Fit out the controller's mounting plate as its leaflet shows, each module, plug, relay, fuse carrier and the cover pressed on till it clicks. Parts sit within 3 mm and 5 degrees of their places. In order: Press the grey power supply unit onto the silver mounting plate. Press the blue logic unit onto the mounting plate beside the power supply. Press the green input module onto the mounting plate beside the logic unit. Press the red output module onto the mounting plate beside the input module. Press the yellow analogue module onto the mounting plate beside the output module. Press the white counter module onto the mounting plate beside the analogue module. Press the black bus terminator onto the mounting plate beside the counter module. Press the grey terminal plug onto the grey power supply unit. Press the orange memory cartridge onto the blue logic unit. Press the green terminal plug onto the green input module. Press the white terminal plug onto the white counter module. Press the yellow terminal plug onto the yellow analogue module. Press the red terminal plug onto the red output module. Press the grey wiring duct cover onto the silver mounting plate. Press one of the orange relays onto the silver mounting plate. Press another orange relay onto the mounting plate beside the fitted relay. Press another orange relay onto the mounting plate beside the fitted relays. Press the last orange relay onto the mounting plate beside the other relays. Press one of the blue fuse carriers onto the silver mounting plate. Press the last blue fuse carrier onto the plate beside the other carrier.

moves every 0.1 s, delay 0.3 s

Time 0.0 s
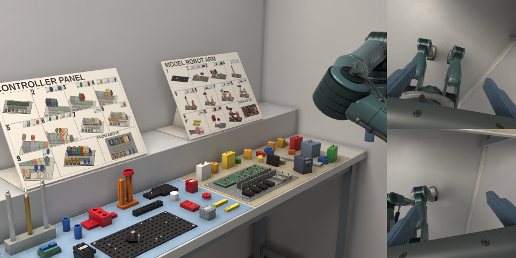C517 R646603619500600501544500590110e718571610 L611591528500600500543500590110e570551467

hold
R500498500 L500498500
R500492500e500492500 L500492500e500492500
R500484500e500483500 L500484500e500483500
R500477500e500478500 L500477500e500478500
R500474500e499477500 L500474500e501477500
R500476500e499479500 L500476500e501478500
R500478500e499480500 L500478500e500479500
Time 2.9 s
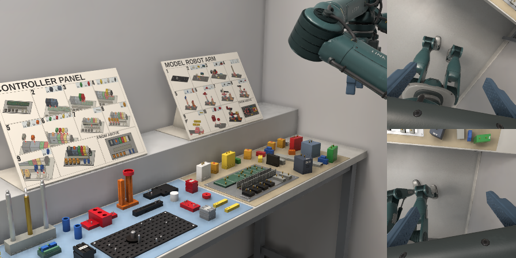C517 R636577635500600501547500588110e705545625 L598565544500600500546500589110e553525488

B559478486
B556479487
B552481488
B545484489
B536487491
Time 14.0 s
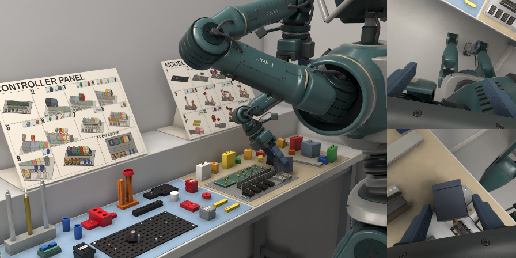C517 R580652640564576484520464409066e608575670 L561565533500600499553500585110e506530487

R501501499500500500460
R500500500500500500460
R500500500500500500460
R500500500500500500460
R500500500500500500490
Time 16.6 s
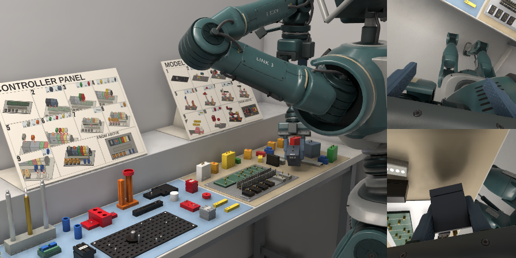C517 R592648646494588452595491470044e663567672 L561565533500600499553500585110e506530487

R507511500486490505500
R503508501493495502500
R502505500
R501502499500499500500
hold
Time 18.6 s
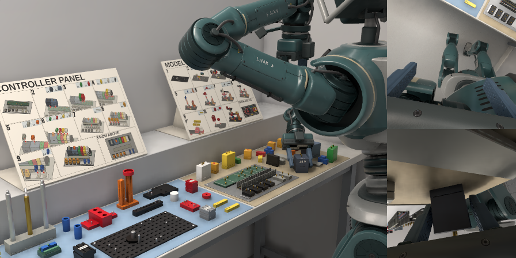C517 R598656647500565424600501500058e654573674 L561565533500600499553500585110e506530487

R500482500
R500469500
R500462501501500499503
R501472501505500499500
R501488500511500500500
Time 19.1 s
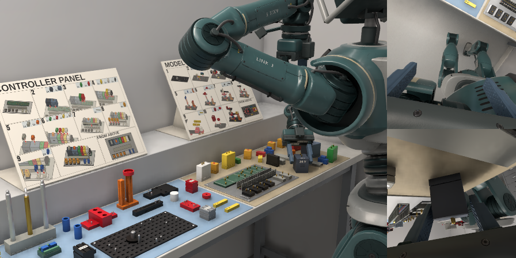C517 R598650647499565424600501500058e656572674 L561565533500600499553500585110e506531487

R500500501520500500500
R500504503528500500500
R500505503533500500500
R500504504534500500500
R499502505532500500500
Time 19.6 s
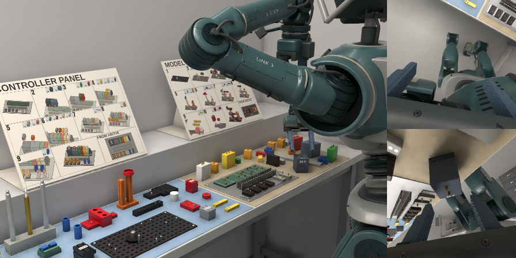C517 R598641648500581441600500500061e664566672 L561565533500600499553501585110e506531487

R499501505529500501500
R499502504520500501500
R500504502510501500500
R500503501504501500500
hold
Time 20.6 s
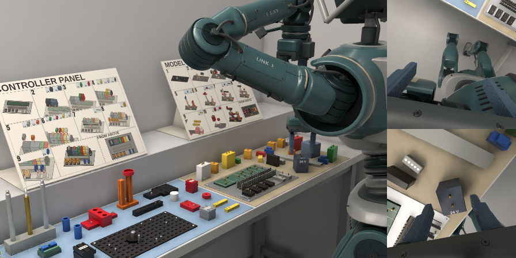C517 R598644650500600501600500500061e665565671 L561565533500600499553500585110e506530487

R500518499e491503503
R500514500e492502502
R499508501e496501501
R500503500500500500460
R500501500500500500460
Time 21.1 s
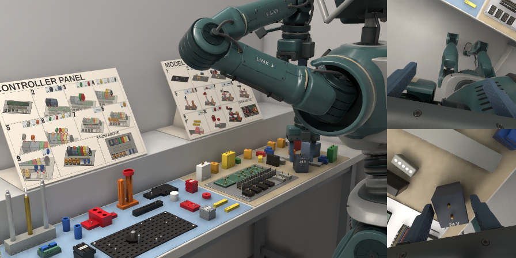C517 R598653650500600502600500500061e662567673 L561565533500600499553500585110e506531487

R500500500500500500460
R500500500500500500460
R500500500500500500490
R500500500500500500490
R500499500500500500490
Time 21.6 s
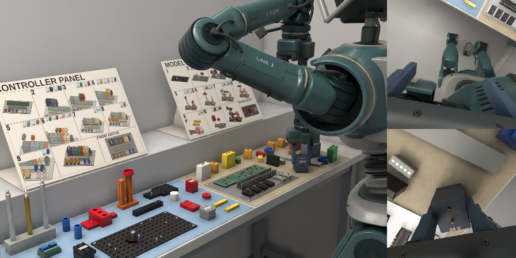C517 R598654650500600502600500500044e661567673 L561565533500600499553500585110e506530487

R500493500
R498485499500499500500
R490478495500496500500
R479476490500493500500
R465484484500489499500
R454494480500486499500e442503512
R448499477500484500500
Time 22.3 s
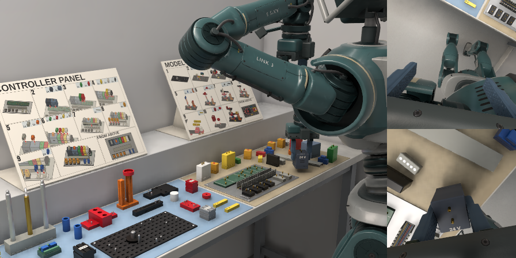C517 R595647648500600501600500504043e659566674 L561565533500600499553500585110e506530487

R446500476500484501500
R446499475499483501500
R446499475499483500500
R446499475500483501500
R447500475500483501500
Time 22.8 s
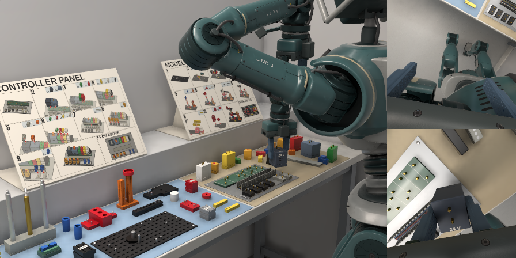C517 R571644638500600501596499528043e631569676 L561565533500600499553501585110e506530487

R447499476500483501500
R448500477500484501500
R455501480500486501500
R466504484500489500500
R480507491500494500500
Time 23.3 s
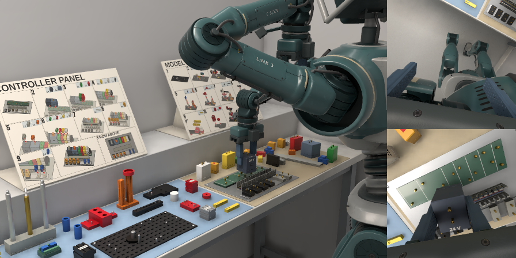C517 R542644624500600500582500558043e600572667 L561565533500600499553501585110e506530487

R492508497500498501500
R498505501
hold
hold
hold
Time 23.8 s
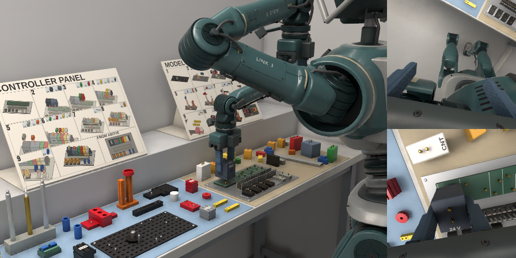C517 R526647616500600500571500570043e587574657 L561565533500600499553501585110e506530487

R500501500
R500503500
R499504500501500500500
R499504501
R500505500
R500506500
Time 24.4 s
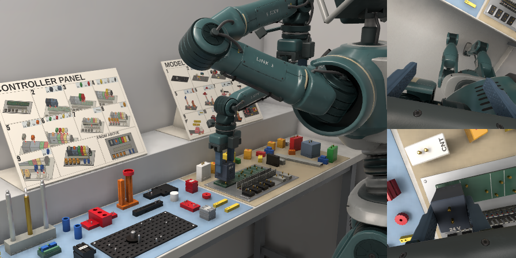C517 R526648617500600500571500570043e586575656 L561565533500600499553500585110e506531487

R500507500
R500507500
R500508500
R500511500 L500500500
R500512500
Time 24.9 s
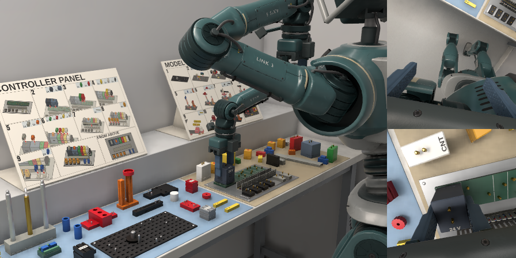C517 R526651617500600501571500570043e586576656 L561565533500600499553500585110e506530487

R500510501
R500504501e499498500
R500498501
R500497500
hold
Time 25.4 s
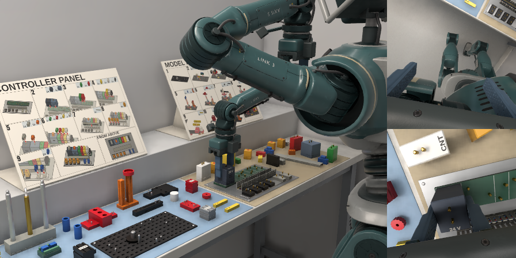C517 R526651617499600501571500570043e586576656 L562565533500600499553500585110e506530487

hold
hold
R500497500500500500510
R500497500500500500508
hold
hold
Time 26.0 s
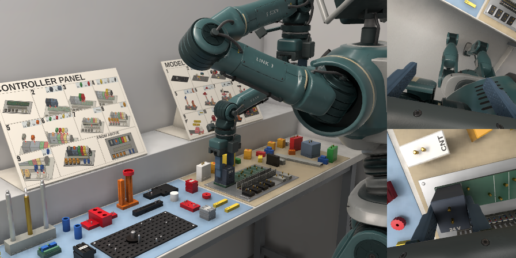C517 R526651617499600501571500570043e586575656 L561565533500600499553500585110e506530487

R500499501
R500492500
R501484500
R501478500
R503476502500500500516
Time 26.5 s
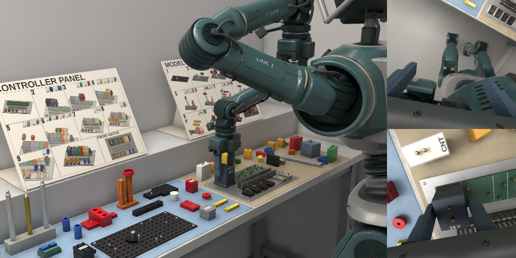C517 R526649617499600501571500570051e586574656 L561565533500600499553500585110e506530487

R510483508
R521494516500501500500
R533500527500502499500
R543501535500503499500
R548500539500503500500
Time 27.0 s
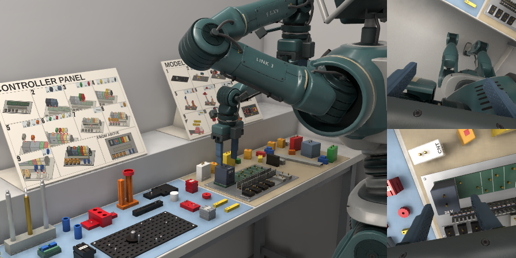C517 R529640619499600501571500570066e589569659 L561565533500600499553500585110e506531487

R549500539500503500500
R548500539500503499500
R549500540500503499500
R549500540500503499500
R549500540500503499500e561492502
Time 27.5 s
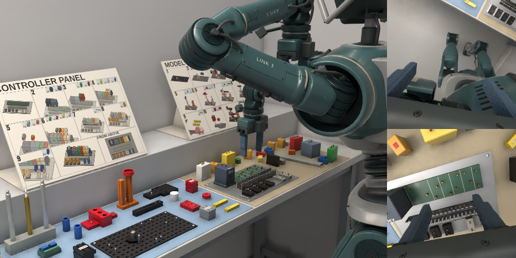C517 R556640641499600501575500566067e620567675 L561565533500600499553500585110e506531487

R549500539500503500500
R549500539500503500500
R549501540500502499500
R548500540500503499500
R548500540500503499500
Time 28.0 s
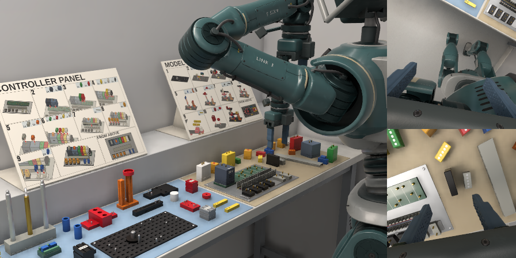C517 R580639661499600501578500562067e648564676 L561565533500600499553500585110e506530487

R548501539500503500500
R545503536500503500500
R539505532
R526507522500501499500
R514509511
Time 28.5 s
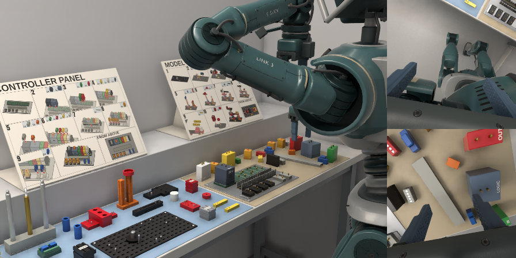C517 R607640683500600501582500558067e675562667 L561565533500600499553500585110e506530487

R505507504
hold
R499500500500501500500
hold
hold
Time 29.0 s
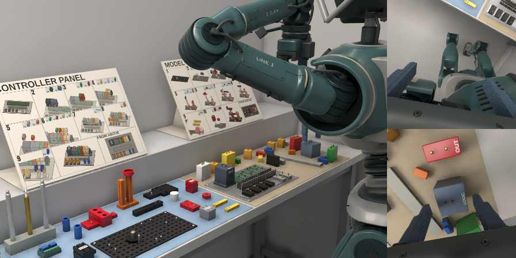C517 R618643691500600501582499557067e681561663 L561565533500600499553500585110e506530487

R500504501
R500509501
R500515500
R500519499
R500518500
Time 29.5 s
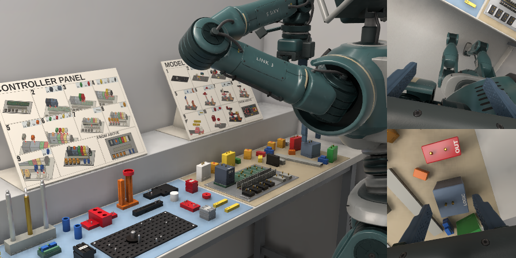C517 R617645691500600501583499556067e680561664 L561565533500600499553500585110e506530487

R499514500
R500508500
R500503500501500500460
R500501500501500500460
R500500500500500500460
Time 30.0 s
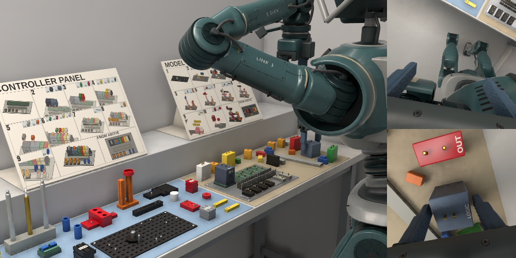C517 R617653691501600501583499556067e677562665 L561565533500600499553500585110e506530487

R500500500500501501460
R500500500500500501490
R500500500500500500490
R500499500500500500490
R500492500500500500500
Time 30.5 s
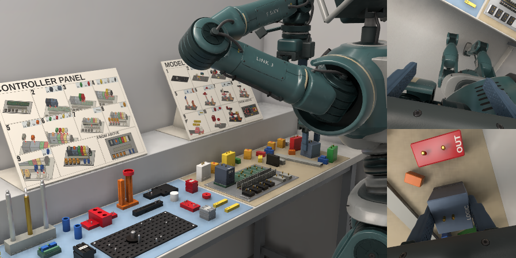C517 R617653691500600502583499556051e678562665 L561565533500600499553500585110e506530487

R497482498500501500500
R488472490500506500500
R477468482500511500500
R466479473500517499500
R455492465500522500500
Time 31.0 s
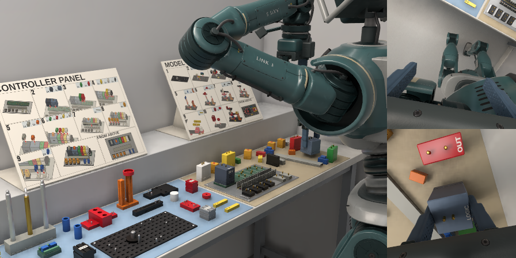C517 R615646689500600501585500552051e679562664 L561565533500600499553501585110e506530487

R451499461499524500500e460505521
R450500460499525500500e453502521
R450500460500526500500e448504517
R450500459500526501500e445506513
R450500459500525501500e441505509
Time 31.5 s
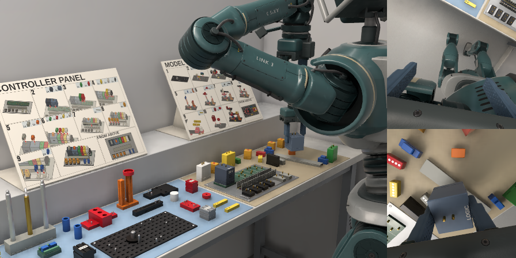C517 R591641670501600501599499516051e662563673 L561565533500600499553501585110e506530487

R450499461500525501500e439505504
R449499460499526501500e439506499
R450500460499525501500e439506493
R450500460500525500500
R451501461500525500500
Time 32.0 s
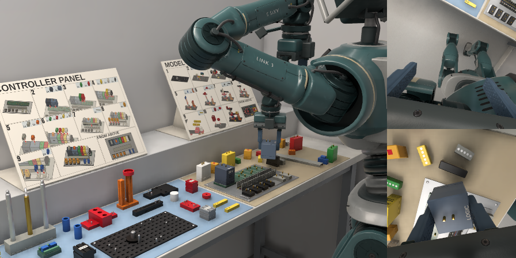C517 R566641650500600501596500473051e636566677 L561565533500600499553501585110e506530487

R457507466500522501500
R465512472500518501500
R479514483500511501500
R490512493500505501500
R497507499
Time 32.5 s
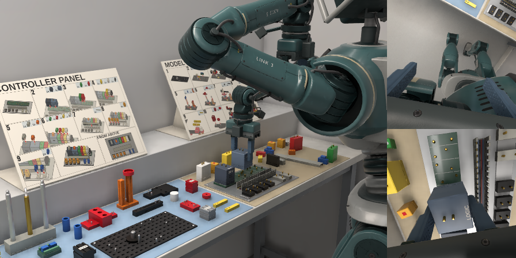C517 R539644628501600500573499432051e600572667 L561565533500600499553501585110e506530487

hold
hold
R499501499
R498502498
R498503498
R499503499
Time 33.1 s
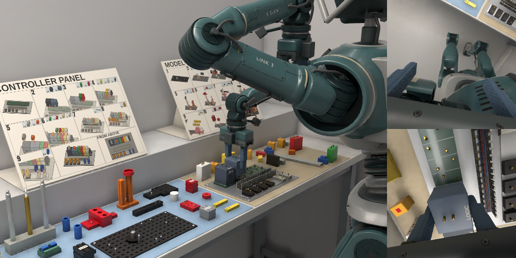C517 R536647627500600500570500429051e597574665 L561565533500600499553500585110e506530487

R500504499
R500506499
R500507500
R500508500
R500508500
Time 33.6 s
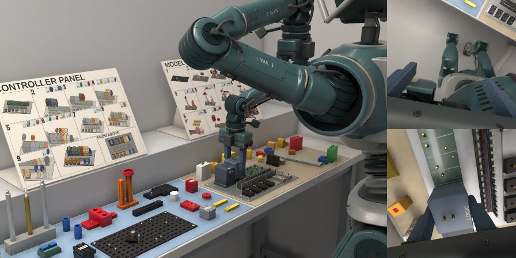C517 R536649626500600500570500429051e597575664 L561565533500600499553500585110e506530487

R500511500
hold
hold
R500504501
R500498501
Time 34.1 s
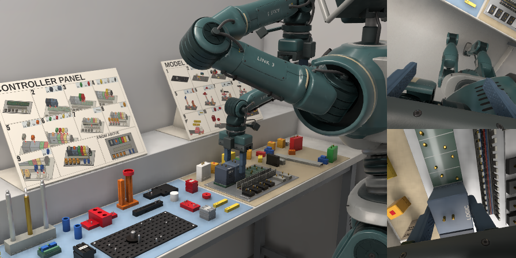C517 R536651626500600500570500429051e596576663 L562565533500600499553500585110e506530487

R500496500
hold
hold
hold
R500497500500500501510
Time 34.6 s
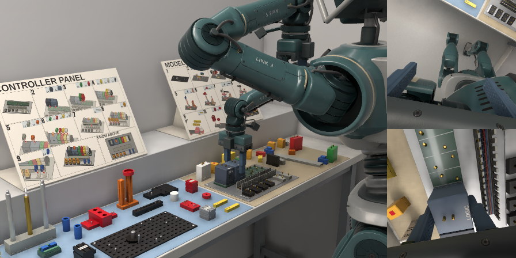C517 R536651626500600500570500429051e596576664 L561565533500600499553500585110e506530487

R500497500500500501508
R501498500
hold
R500499500
R500492500500500499500
R500484500
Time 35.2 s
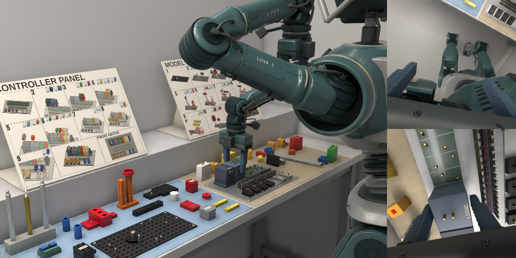C517 R536650626499600500570500429059e597576664 L561565533500600499553500585110e506530487

R500480500
R502480501
R504487502500501500500
R510495505500504500509
R524500512500510500500e523495513
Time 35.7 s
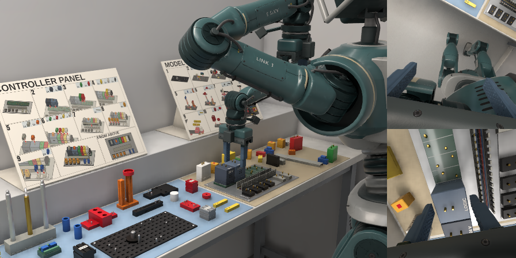C517 R536643626500600500570500429059e597572665 L561565533500600499553500585110e506530487

R539501519500516500500
R549500524500520500500
R554500527500522500500
R556501528500523499500
R556501527500523499500
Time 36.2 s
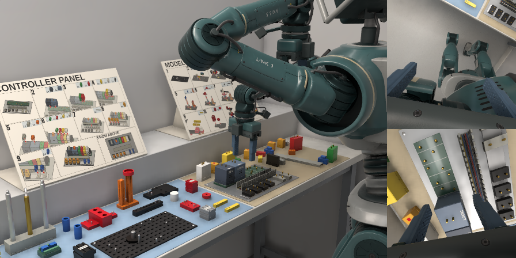C517 R546641631500600500559500420068e607570670 L561565533500600499553500585110e506531487

R556500527500523500500
R556500528500523500500
R557500528499524499500
R556500528499523499500
R556500528500523500500
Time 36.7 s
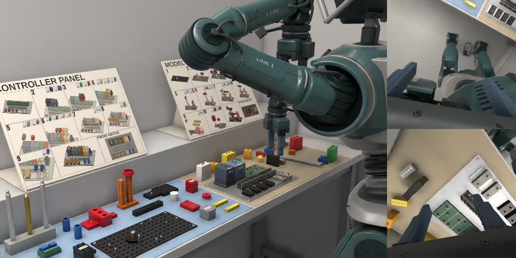C517 R576641646499600501520501402068e642568676 L561565533500600499553500585110e506531487

R556500528501523500500
R556500528500523499500
R555501527500523499500e547490464
R551501526500521500500e538493465
R545502523500518500500e529493470
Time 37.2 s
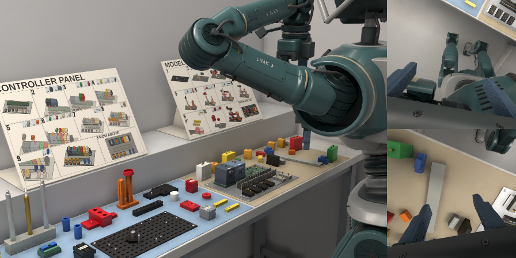C517 R611641663500600501472501404068e684560661 L561565533500600499553500585110e506531487

R530505515500512500500e514495483
R515508508500507500500e506498493
R506506503e500500499
Re500500500
hold
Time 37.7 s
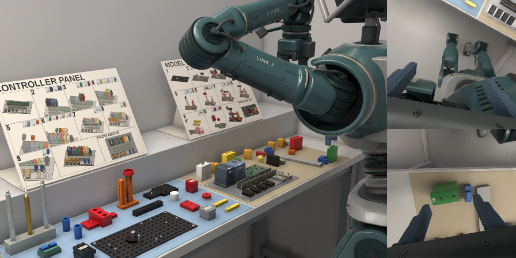C517 R633642674499600500444500417068e697557649 L561565533500600499553500585110e506530487

hold
R500506501500500499500
R500512501
R500517500
R501518500500501500500
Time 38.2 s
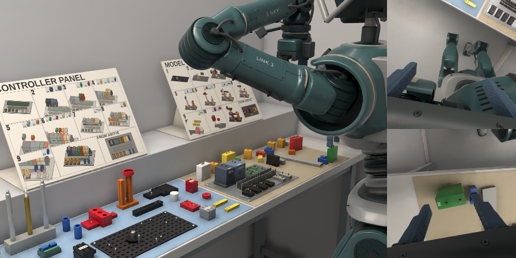C517 R634643675500600500442500419068e697557648 L561565533500600499553500585110e506530487

R500513500
R500506500500500500460
R500501500500500500460
R500500500500500500460
R500500500500500500460
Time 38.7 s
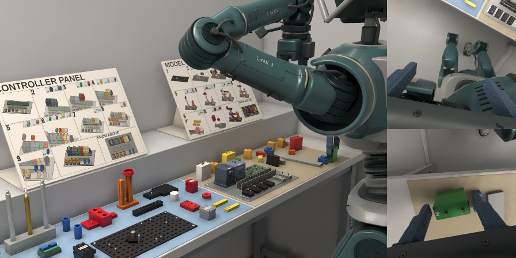C517 R635651675501600500441501419067e694558652 L561565533500600499553500585110e506530487

R500500500500500500490
R500500500500500500490
R500498500500500500490
R500492500
R499484500500501500500
R493474497500504500500
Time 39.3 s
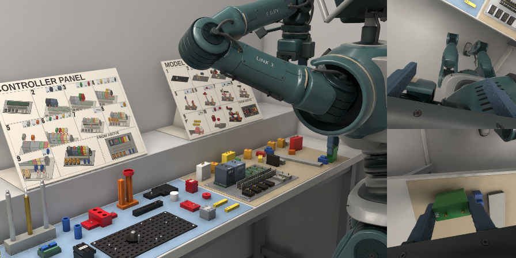C517 R635651675501600500441501419051e694558652 L561565533500600499553500585110e506530487

R483469492500509500500e502504498
R468478485500517500500
R455491480500525500500
R446499476500529500500
R443501475500531500500
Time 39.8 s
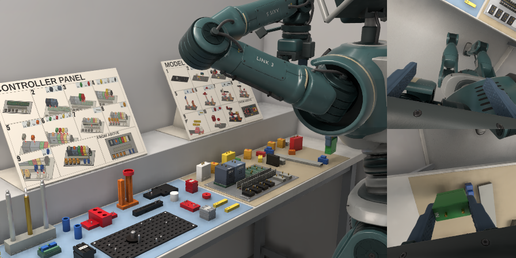C517 R631641673500600500436501423051e696558650 L561565533500600499553500585110e506530487

R443500474500532500500
R443500474500532501500
R443500474500532501500
R443500474500532501500e434507519
R443500474500532500500e431504513
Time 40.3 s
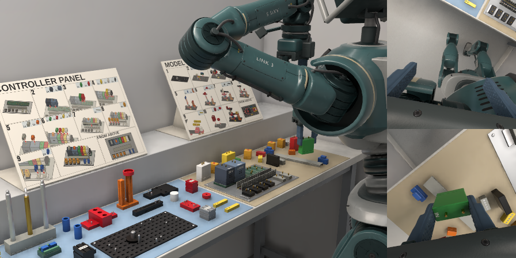C517 R602639661500600501406501467051e673563668 L561565533500600499553501585110e506530487

R443500475500532500500
R443500474500532501500
R444501474500532501500
R448507476500529501500
R454513479500526501500
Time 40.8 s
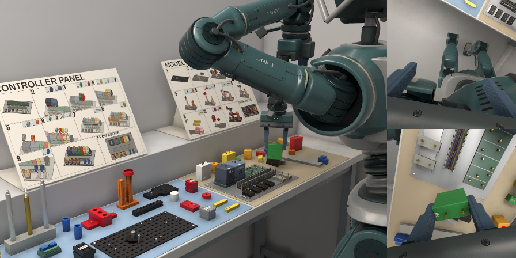C517 R570639646500600501404500526051e636567677 L561565533500600499553501585110e506530487

R469514486500518501500
R484511493500509501500
R495507498
R499502500
R500500500500501500500
